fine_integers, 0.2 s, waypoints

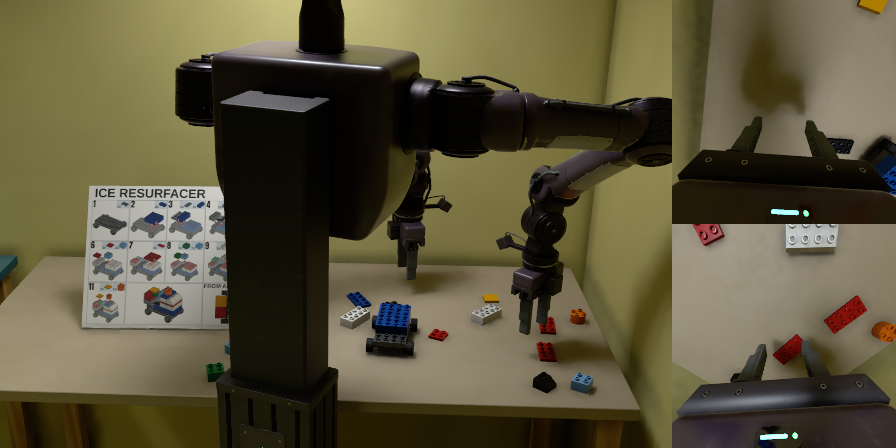R 383 -315 61, -1 0 -100, 93 -37 -1, 50. L 555 5 51, -1 0 -100, -82 -57 1, 62. Base. Camera -1147 -542 852, 86 36 -36, 39 -92 0
38289,-31526,6147,-25965,-17598,45,4981,55548,547,5058,27795,-14553,-141,6180,0,0,0

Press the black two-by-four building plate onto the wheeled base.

37628,-31603,6400,-25997,-17614,-64,4981,54917,413,5486,27820,-14583,-39,6180,-4566,-470,0
